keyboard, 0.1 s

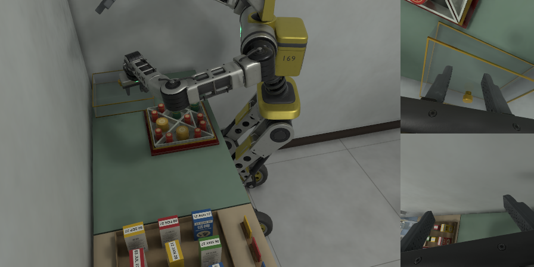R -317 449 1084, -56 50 -66, -47 47 75, 110. L -281 845 1173, -17 91 38, -91 1 -42, 47. Base. Camera 1720, 0 68 73, 100 0 0

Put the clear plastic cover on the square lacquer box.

L> a14 w19 q3
